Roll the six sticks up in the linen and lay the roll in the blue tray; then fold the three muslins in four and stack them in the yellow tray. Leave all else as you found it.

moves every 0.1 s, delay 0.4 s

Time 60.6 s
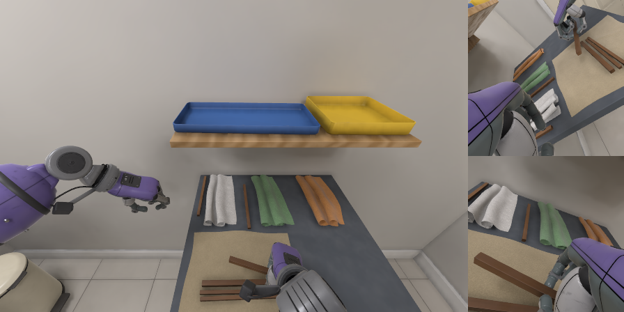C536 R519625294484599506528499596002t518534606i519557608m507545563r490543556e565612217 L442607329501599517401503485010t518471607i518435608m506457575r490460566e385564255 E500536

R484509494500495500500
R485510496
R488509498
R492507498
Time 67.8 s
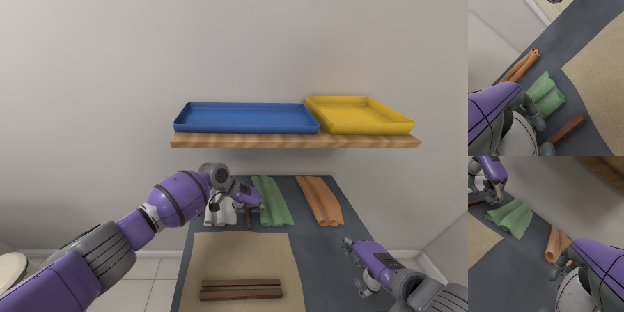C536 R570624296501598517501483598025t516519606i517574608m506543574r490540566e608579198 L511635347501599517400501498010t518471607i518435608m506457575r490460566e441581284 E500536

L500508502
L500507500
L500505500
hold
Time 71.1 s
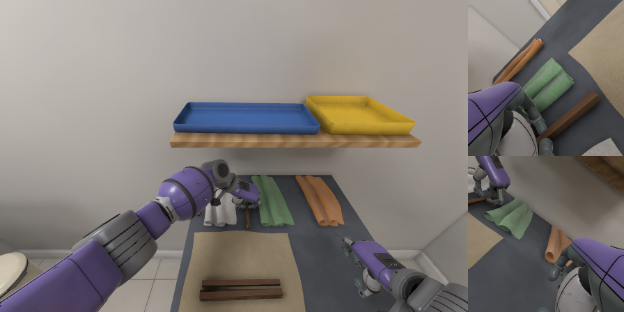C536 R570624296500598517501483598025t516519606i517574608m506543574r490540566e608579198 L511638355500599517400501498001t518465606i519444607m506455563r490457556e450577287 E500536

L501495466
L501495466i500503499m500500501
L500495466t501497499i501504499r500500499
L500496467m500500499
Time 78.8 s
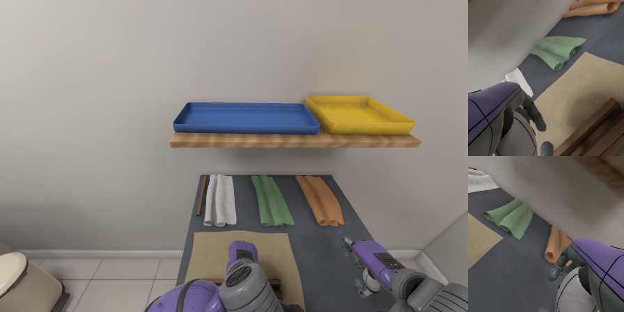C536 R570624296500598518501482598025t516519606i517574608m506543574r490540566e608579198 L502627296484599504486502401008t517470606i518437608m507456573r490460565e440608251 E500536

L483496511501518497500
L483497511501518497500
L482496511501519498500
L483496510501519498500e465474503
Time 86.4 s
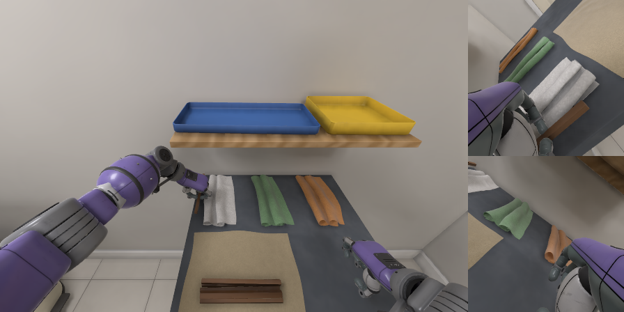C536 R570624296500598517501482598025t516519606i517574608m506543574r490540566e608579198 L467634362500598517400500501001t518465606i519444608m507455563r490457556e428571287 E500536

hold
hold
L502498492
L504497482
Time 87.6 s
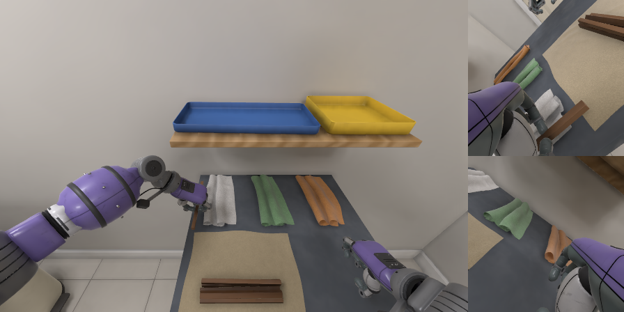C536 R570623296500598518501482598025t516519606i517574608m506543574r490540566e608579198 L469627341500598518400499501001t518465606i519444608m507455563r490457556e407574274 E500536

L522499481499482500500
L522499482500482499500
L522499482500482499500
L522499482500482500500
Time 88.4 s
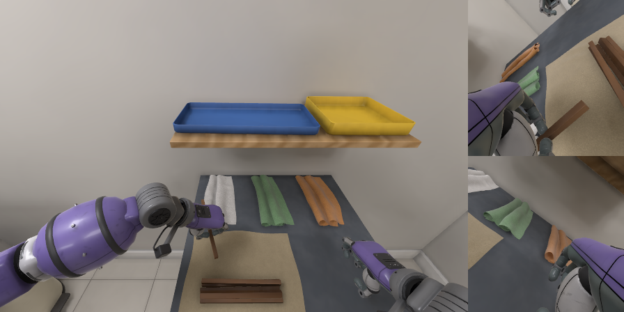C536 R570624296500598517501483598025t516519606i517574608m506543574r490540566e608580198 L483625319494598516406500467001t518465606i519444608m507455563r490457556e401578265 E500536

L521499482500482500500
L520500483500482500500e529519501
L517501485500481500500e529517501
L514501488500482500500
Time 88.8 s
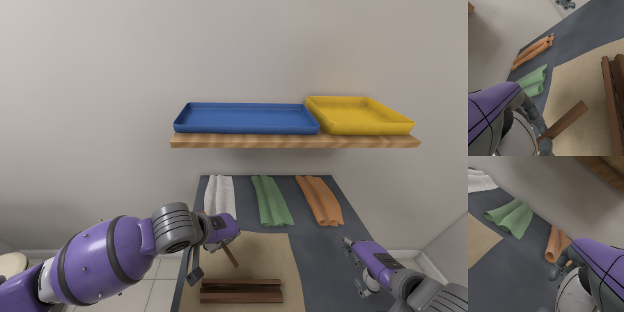C536 R570624296500598517501483598025t516519606i517574608m506543574r490540566e608580199 L492625312490599514418500443001t518465606i519444608m507455563r490457556e408587264 E500536

L512502489500482500500
L510504490500482501500
L510504491500482501500
L509504491500482501500
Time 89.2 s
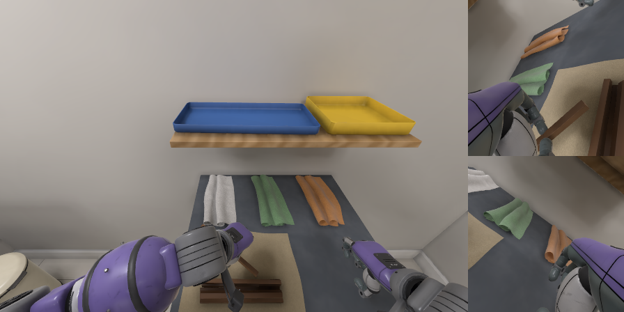C536 R570624296500598517501483598025t516519606i517574608m506543574r490540566e608580198 L500624305487599511436500423001t518465606i519444608m507455563r490457556e419595263 E500536

L509503490500482500500
L510503490500481500500
L510503491500482501500
L509504491500483501500
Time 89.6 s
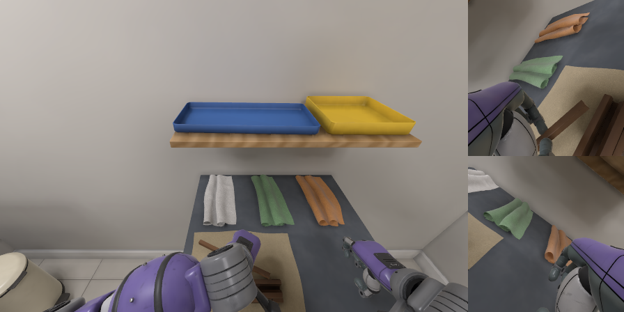C536 R570624296501598517501483598025t516519606i517574608m506543574r490540566e608579199 L504625300485599507458500409001t518465606i519444608m507455563r490457556e430601261 E500536

L507506490500487500500
L504508489500491500500
L502508490e504502496
L501507493
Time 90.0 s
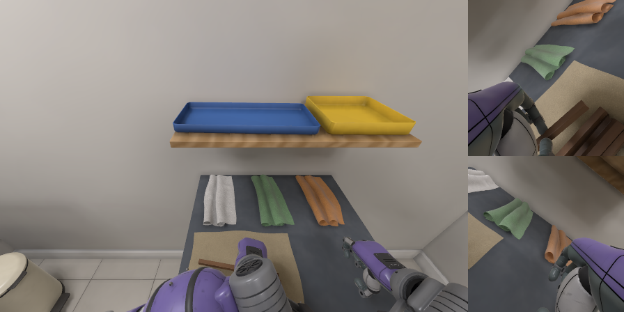C536 R570624296501598517501483598025t516519606i517574608m506543574r490540566e608579199 L508627296483599502484500401001t518465606i519444608m507455563r490457556e442605258 E500536

L500504497
L500502498500500500500
hold
L500500500
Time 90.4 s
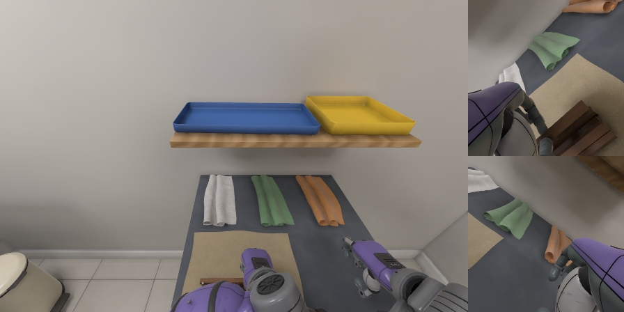C536 R570624296500598517501483598025t516519606i517574608m506543574r490540566e608579198 L510629291483599500498500400001t518465606i519444608m507455563r490457556e448607255 E500536

hold
L500501500
L500503500
L500504500
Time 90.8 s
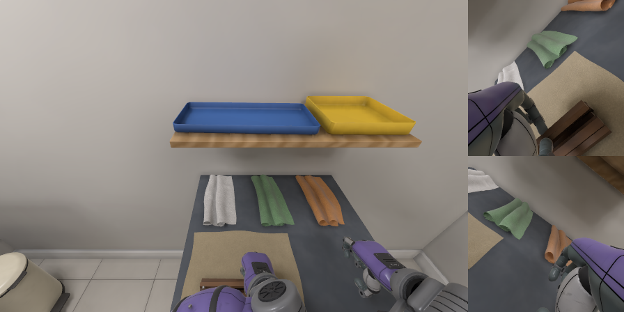C536 R570624296500598517501483598025t516519606i517574608m506543574r490540566e608579198 L510631291483599500499500400001t518465606i519444608m507455563r490457556e447607254 E500536

L500504500
hold
hold
hold
Lt500497499i500503499
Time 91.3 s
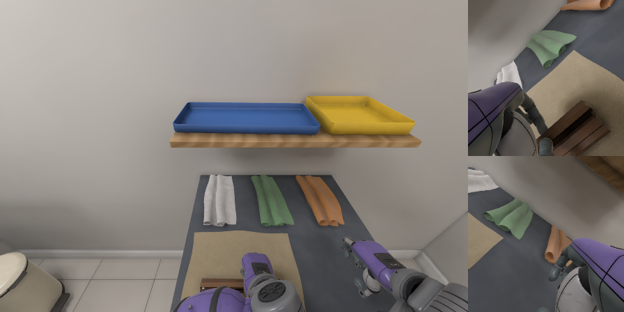C536 R570624296500598517501483598025t516519606i517574608m506543574r490540566e608579198 L510632291483599500498500400001t518465606i519444608m507455563r490457556e447607254 E500536

Lt499500500i500501500
Lt500501500i500499500
Lt500502500i500498499
Lt501503500i500497500
Lt501503500i500497500
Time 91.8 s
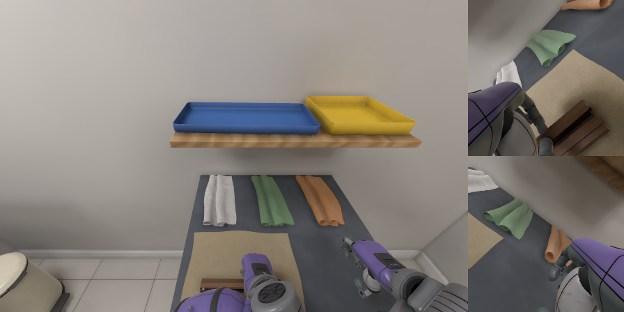C536 R570624296500598517501483598025t516519606i517574608m506543574r490540566e608579198 L510632291483599500498500400001t518465606i519444608m507455563r490457556e447607254 E500536

Lt500502500i499496500m500501503r500501502
Lm500501507r500501505
Lm500502507r500501506
Li500499500m500500506r500501506
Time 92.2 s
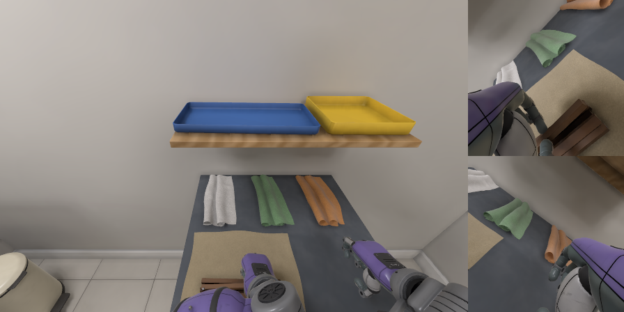C536 R570624296500598517501483598025t516519606i517574608m506543574r490540566e608579198 L510632291483599500499500400004t518467606i518441608m507455563r490457556e447607254 E500536

Lm500500505r500501505
hold
Lr500500502
L499499500501500500500r500500501
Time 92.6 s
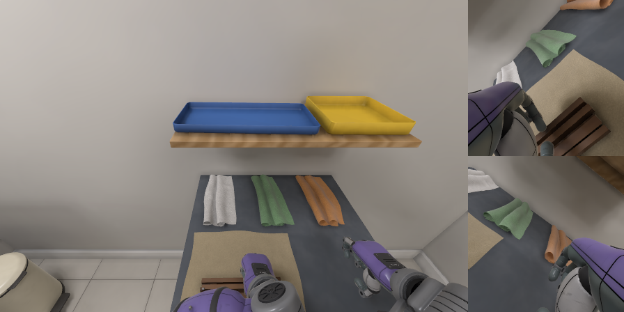C536 R570624296500598517501483598025t516519606i517574608m506543574r490540566e608579198 L510632291483599500499500400007t518469606i518438608m507456568r490458559e447607254 E500536

L498496501501500499500
L496493502502500498500
L494490503503500497500
L486489505504500496500t500502500i500497500
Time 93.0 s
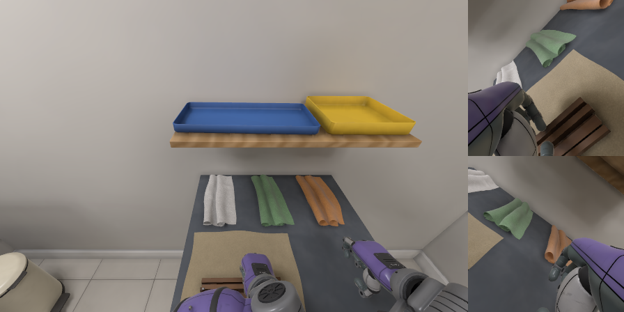C536 R570624296500598517501483598025t516519606i517574608m506543574r490540566e608579198 L510632291483599500499500400008t518469606i518437608m507457574r490460565e447607254 E500536

L476490508503500495500
L465491510502500495500t499505500i499495500
L459492511502500495500i499496500e454491495
L456493512502500495500t499505500i499496500e450487493
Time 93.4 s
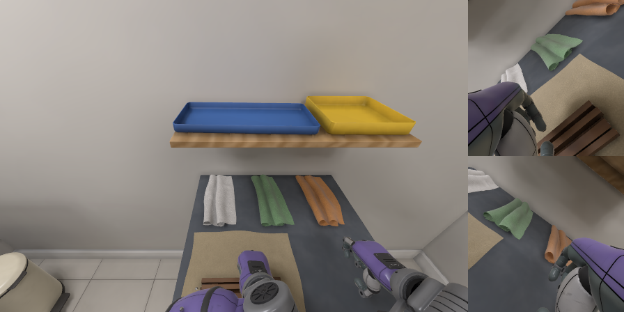C536 R570624296500598518501482598025t516519606i517574608m506543574r490540566e608579198 L509629291486599503498503400008t518469606i518437608m507457574r490460566e445607254 E500536

L454493513502500495500t500505501i500495500e447484489
L459494511501500496500t500505501i500496500e454484488
L469495508501500497500t500504500i500496500
L480497505501500498500
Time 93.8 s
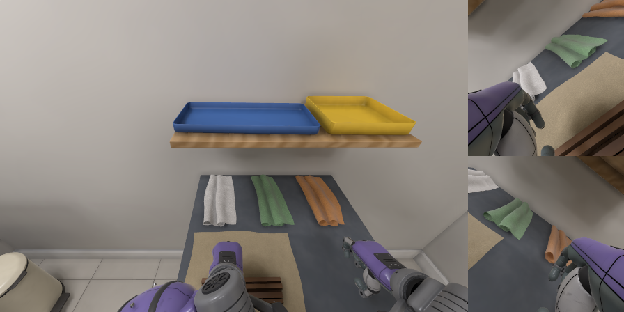C536 R570624296500598518501482598025t516519606i517574608m506543574r490540566e608579198 L494625296494600507499507400016t517475606i517431608m507457574r490460566e430605252 E500536

hold
L498499501
hold
hold
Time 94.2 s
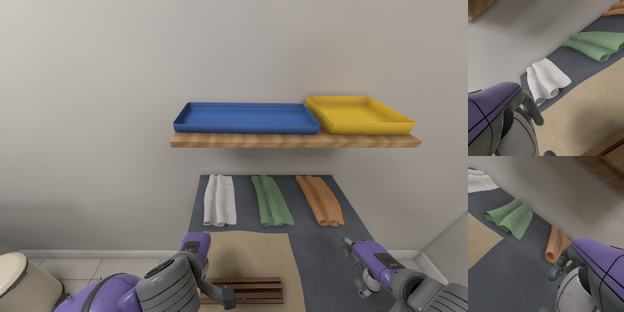C536 R570624296500598518501482598025t516519606i517574608m506543574r490540566e608579198 L479623301500600509499509400024t517480607i517426608m507457574r490460566e411599248 E500536

B496499500
B484497500
B468494500
B455491499
B449489499
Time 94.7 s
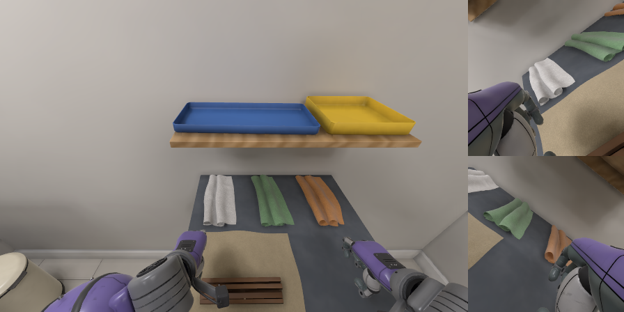C536 R570624296500598517501483598025t516519606i517574608m506543574r490540566e608579198 L477622301500600509499509400025t517481606i517425608m507457574r490460566e408598247 E500536

B452490500
B464492500
B481496500
hold
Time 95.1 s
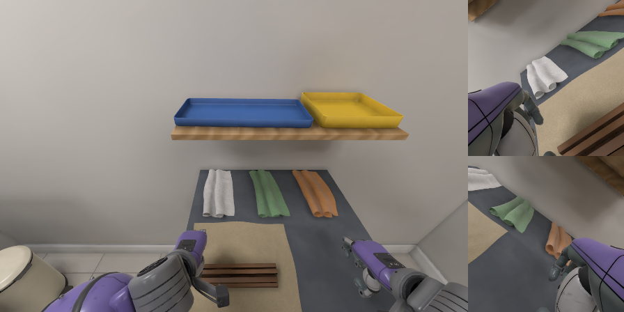C536 R571621296500599517500483599025t516519606i517574608m506543574r490540566e610576199 L478619300500600509500509400025t517481606i517425608m507457574r490460566e410595245 E500536

hold
hold
hold
hold
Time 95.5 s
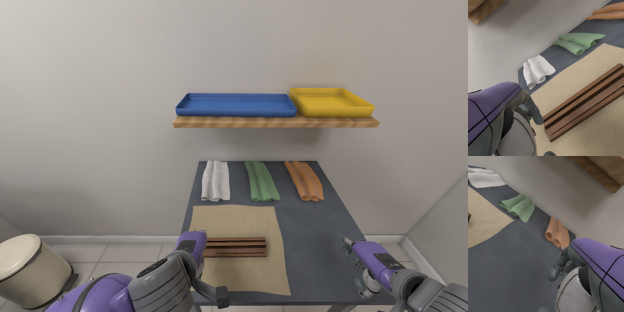C536 R573618297500598518499482598025t516519606i517574608m506543574r490540566e612574200 L481616300500600510501510400025t517481606i517425608m507457574r490460566e412592245 E500536

hold
hold
E499502
E499515
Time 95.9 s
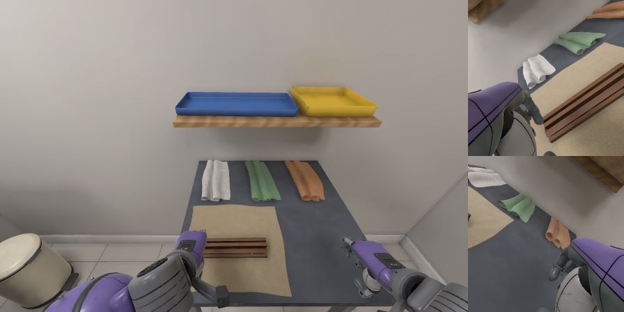C536 R573618296500598517499483598025t516519606i517574608m506543574r490540566e613574199 L481617300500600509501509400025t517481606i517425608m507457574r490460566e413592245 E500536

E499531
E500540
E500532
hold
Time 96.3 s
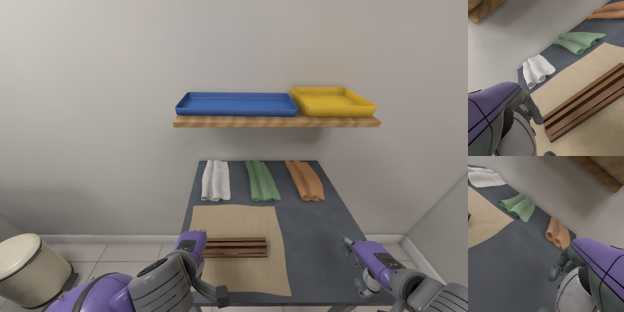C536 R573618297500598517499483598025t516519606i517574608m506543574r490540566e613574199 L481617300500600509501509400025t517481606i517425608m507457574r490460566e412592245 E500536

hold
hold
hold
hold
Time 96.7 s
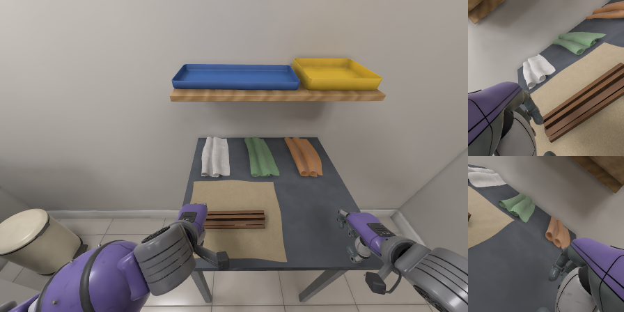C542 R571618304500598517499483598025t516519606i517574608m506543574r490540566e611574207 L479617307500600509501509400025t517481606i517425608m507457574r490460566e411592252 E500543

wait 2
Lt500501504i499497506m499500505r500501501
Lt501509513i500487514m499498520r500502513
Lt502520517i502476516m498477542r498489539
Lt498527511i504475508m498445543r497453553
Lt499521503i505486501m499448527r497436539
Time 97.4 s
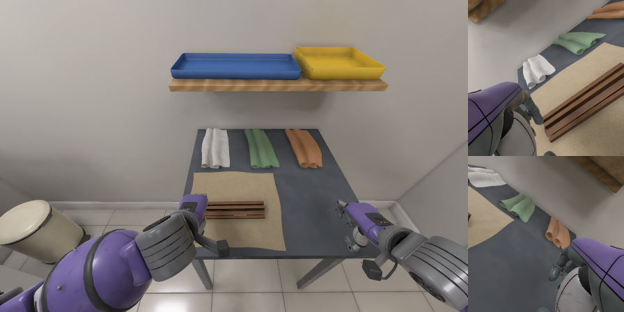C544 R573620305500598517499483598025t516519606i517574608m506543574r490540566e613575208 L480618307500600509501509400025t517481606i517425608m507457574r490460566e413594252 E500545

Lt498511499i503495499m500466507r500454514
Lt499504499i501498500m500484500r501477500
Lm500491500r500490498
hold
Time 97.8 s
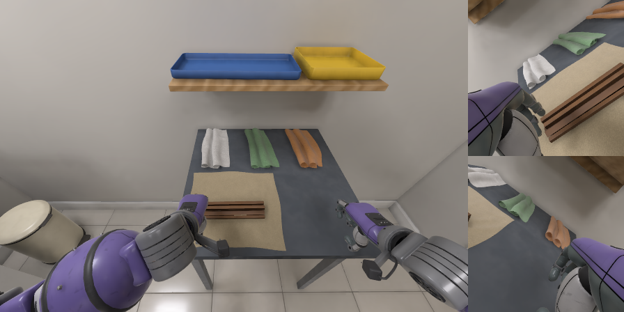C544 R573620305500598517499483598025t516519606i517574608m506543574r490540566e613575208 L480618307500600509501509400070t518501624i518400625m504433618r488447609e413594252 E500545

Ri500501500
Rt501498506i499505508m500500507r500499503
Rt502489515i500516516m499508527r500497517 Lr500499500
Rt500478516i502525515m498533545r498517544
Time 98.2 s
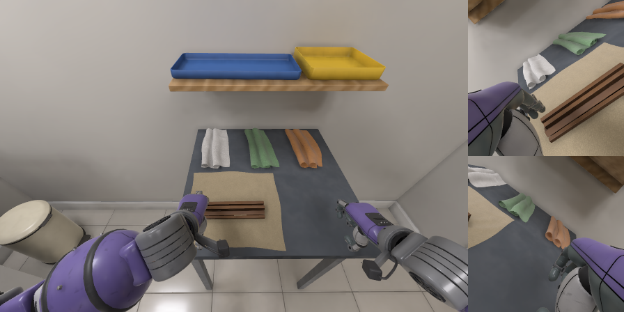C544 R573620305500598517499483598025t516519606i517574608m506543574r490540566e613575208 L480618307500600509501509400096t515512623i521394624m504394625r488395622e413594252 E500545

Rt497474510i504523507m498556541r497549552
Rt501480502i505512500m499548521r497564534
Rt499491499i503505499m500528504r500542511
Rt499497499m500513499r500519499
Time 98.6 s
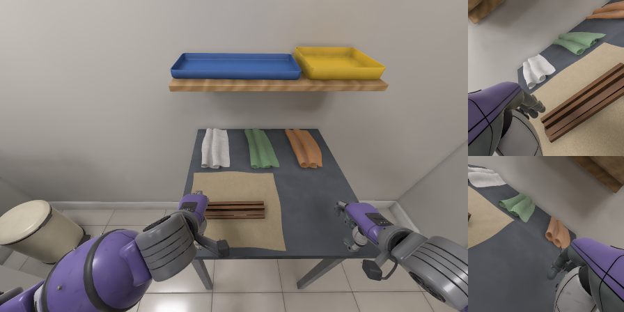C544 R573620305500598517499483598040t518512618i516587621m505546594r490537578e613575208 L480618307500600509501509400096t515512623i521394624m504394625r487393622e413594252 E500545

Rr500510498
Rt499499500
hold
hold
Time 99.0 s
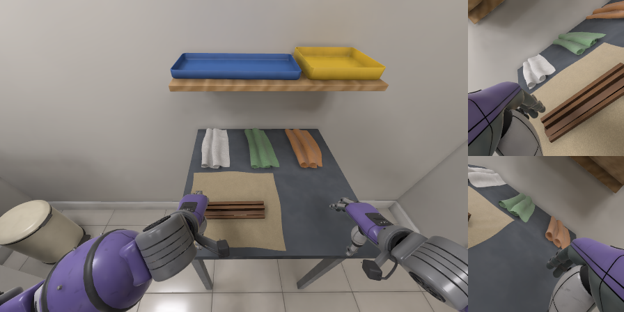C544 R573620305500598517499483598096t516489623i521606624m504601626r488598623e613575208 L480618307500600509501509400096t515512623i521394624m504394625r487393622e413594252 E500545

hold
hold
hold
hold
hold
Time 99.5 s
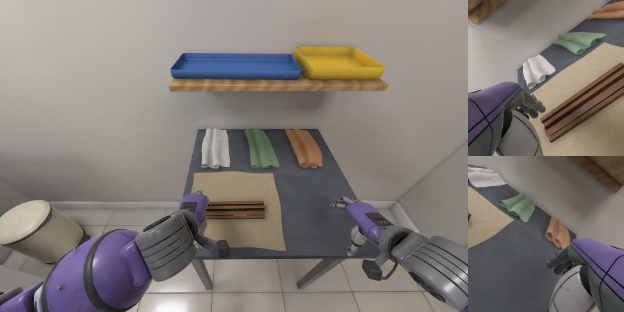C544 R573620305500598517499483598096t515488623i521606624m503606625r487607622e613575208 L480618307500600509501509400096t515512623i521394624m504394625r487393622e413594252 E500545

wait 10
R496500500500497500500t500501501i500498501m501499500r500498500 L499500499500503500500t500499501i500501501m500502500r500502500
R491500499499493499500t500503501i500495502m501497500r500497500 L499500498499507500500t500496502i500502501m500503500r500503500
R485500499498488499500t500504501i500494502m500498500r500496500 L498501497499512501500t500494502i500501500m500501500r500504500
R481501498498484499500t500512503i500490502m500496500r500494500 L497501497499516501500t500487503i500503501m500501501r500504500
R481501498498483499500t500505501i500497500m500495500r500496500 L497502497499517500500t500496500i500504500m500505500r500504500
R480500498498483499500t500504500i500499499m500495500r500495500 L497501497499517500500t500498500i500507501r500505500
R480500499498483499500i500500499m500495500r500496500 L497501496499517500500t500500499i500505500r500505500
R480501498498483499500t500502499i500497499m500495500r500495500 L497501496499517501500t500498500i500504500m500505500r500505500
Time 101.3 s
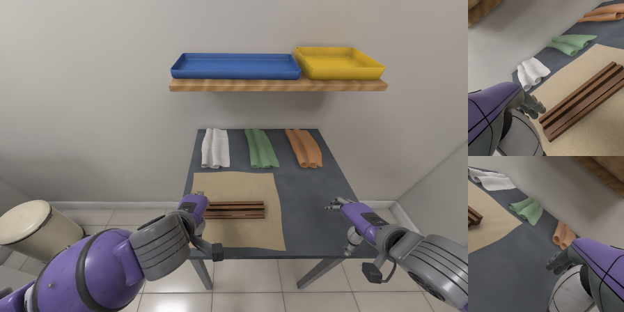C544 R569620304499599516489484598096t515491624i521602626m504604625r487604622e615573211 L480619307500600508492508401096t515509624i521396625m504396625r487396622e409592251 E500545

R480501498498483499500t500503500i500496500m500495500r500495500 L497501497499517501500i500504500m500505500r500505500
R480500498497483499500t500504500i500495500m500495500r500495500 L497501497498517500500t500497500i500504500m500505500r500505500
R480500498497483499500t500504500i500495500m500495500r500495500 L496502497498517500500i500504500m500505500r500505500
R480500498498483499500t500504500i500495500m500495500r500495500 L497502497499517500500t500495500i500504500m500505500r500505500
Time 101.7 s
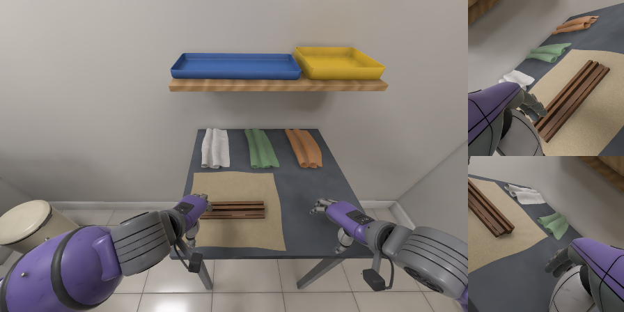C544 R562620303498599513468487594086t515497625i521597626m504599625r487598622e620568218 L479619305501600507471507405087t515503625i521402626m504400625r487401622e401585250 E500545

R480500498498483499500t500504500i500495500m500495500r500495500 L497501497499517501500t500498500i500504500m500505500r500505500
R480500498498483499500t500504500i500495500m500495500r500495500 L497501496498517501500t500496500i500504500m500505500r500505500
R479501498498482499500i500495500m500495500r500495500 L497501496498517501500t500492500i500504500m500505500r500505500e491483505
R479501498498483499500t500506500i500495500m500495500r500495500 L497502496499517500500t499491500i500504500m500505500r500505500e492484505
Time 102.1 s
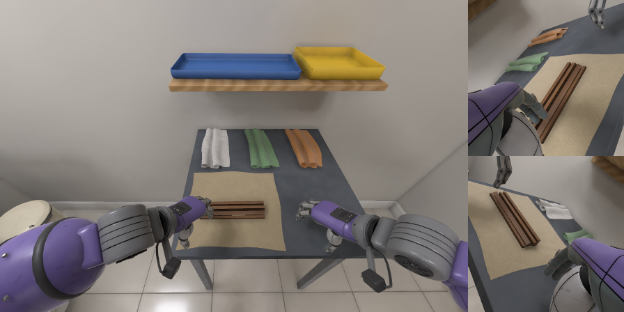C544 R552620302498600509443491582074t515502625i521591625m504591625r487591621e622565227 L478620304501600505445505417077t515499625i521408626m504407625r487409622e395578250 E500545

R480501498497483499500t500504500i500495500m500495500r500495500 L498502497499517500500t500492500i500504500m500505500r500505500
R480500498497483499500t500506500i500495500m500495500r500495500 L497501497499517500500t500497500i500504500m500505500r500505500
R479500499498483499500i500495500m500495500r500496500 L497500497498517501500t500498500i500504500m500505500r500505500
R480501499498484499500t500504500i500496500m500495500r500496500 L498501497498517501500t500498500i500505500m500505500r500504500
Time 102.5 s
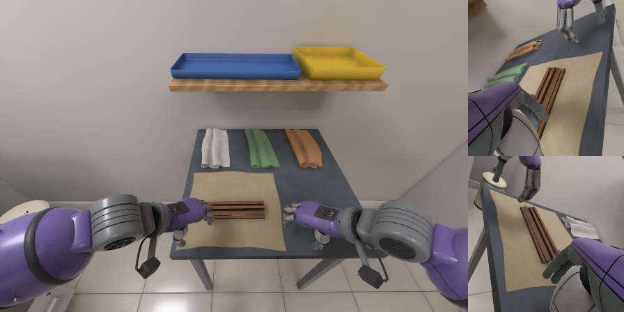C544 R544621301498600506424495565063t515506625i521584625m504585625r487584621e619569234 L476620302501600503426502433066t515494625i521413626m504413625r487415622e391571251 E500545

R483503499498484499500t500504500 L499503497499516500500i500505500m500505500
R485504499499484499500t500504500 L500505498500516500500t500496500i500505500
R486506499500485500500t500502500i500498500 L501507499500515500500t500498500i500501500m500501500
R488507500500485500500t500508499i500495500m500497500 L502507500500515500500t500491498i500505499m500503499
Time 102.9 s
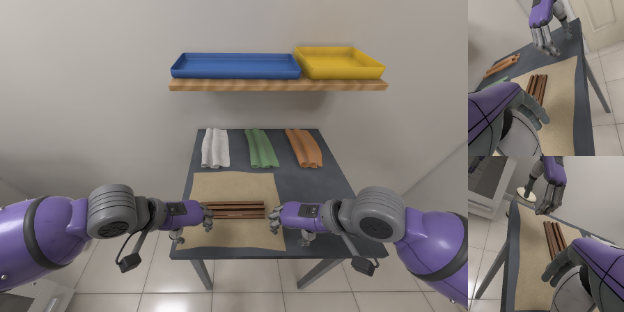C544 R534618300499600502410498545051t515513625i521578625m504579625r487578622e613572242 L474618300500600501411501454053t515487625i521418626m504420625r487421622e387564254 E500545

R490507500500486500500t500502500i500499500m500499500 L502507500500515500500t500498500i500501500m500501500
R490507500500486500500i500502500m500501500 L502507500500514500500
R491506500500488500500 L501506500500511500500m500499500
R493504500500491500500 L501504500499509500500t500501500m500499500
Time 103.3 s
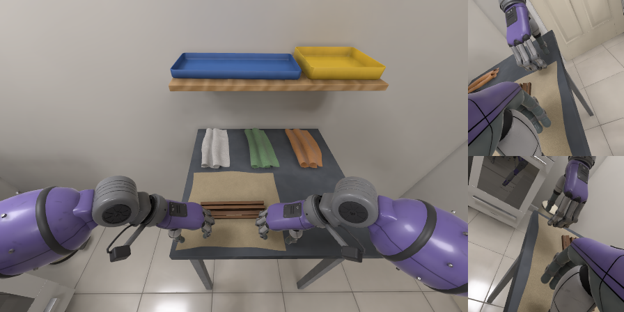C544 R529622300500600500403500522044t515517625i521575625m504575625r487576622e609579250 L475622299500600500403500475045t515484625i521424626m504424625r487424622e390566256 E500545

L500502500
hold
hold
hold
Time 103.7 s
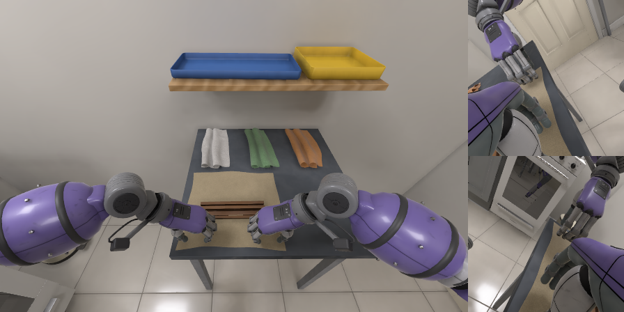C544 R523623299500600500400500503041t515519625i521575625m504575625r487576622e603579254 L474623300500600500400500495041t515481625i521425626m504425625r487424622e390565259 E500545

R500502501 L500502501
R500504500 L500503500
R500505500 L500505500
R500506500 L500507500
R500508500 L500508500
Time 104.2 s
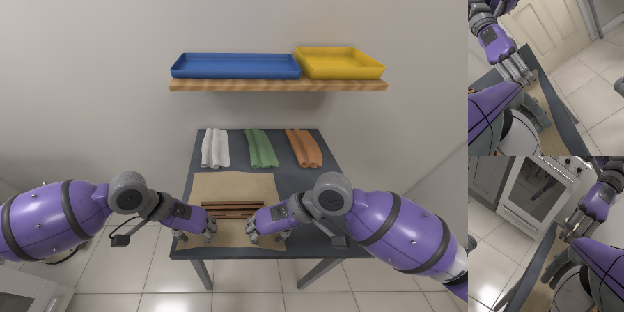C544 R524626299500600500400500499042t515519625i521576625m504576625r487576622e604582256 L476626299500600500400500498042t515482625i521425626m504425625r487424622e393567260 E500545

R500508500 L500507500
R500506500 L500506500
R500504500 L500504500
L500502500
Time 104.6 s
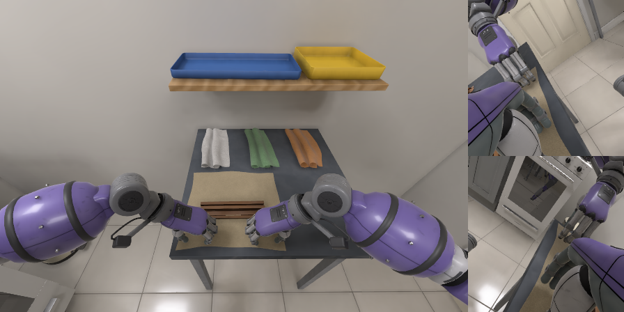C544 R524628300500600500400500499042t515519625i521576625m504576625r487576622e604582255 L476628300500600499400500498042t515482625i521425626m504425625r487424622e393568260 E500545

hold
hold
R500501500t500499500 L500501500
R500502500 L500502500
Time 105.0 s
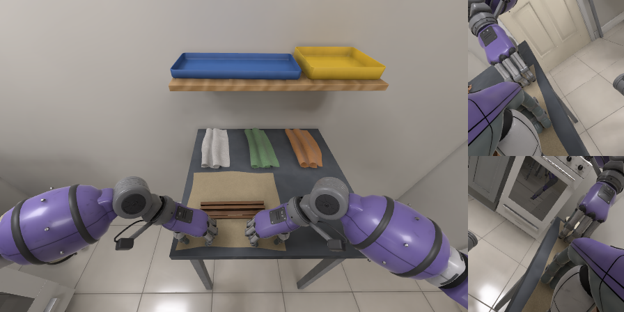C544 R522628299500600500400500499042t515519625i521576625m504576625r487576622e601581254 L474628300500600499400500499042t515482625i521425626m504425625r487424622e392567260 E500545

Li501500500
hold
R500502500 Lt500500499
Ri501500500
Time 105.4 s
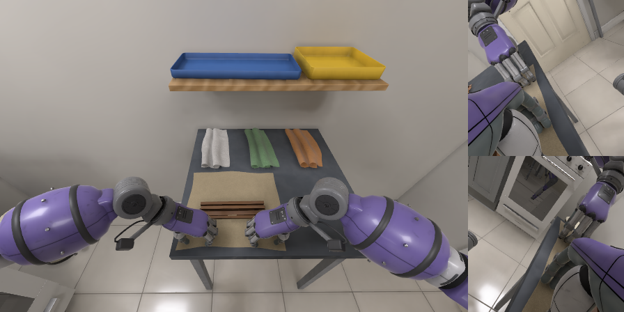C544 R524630300500600500400500499042t515519625i521575625m504576625r487576622e603583255 L476630300500600500400500498042t515482625i521425626m504425625r487424622e394569259 E500545

hold
hold
hold
Rt500499499 Lt500500501i500499500
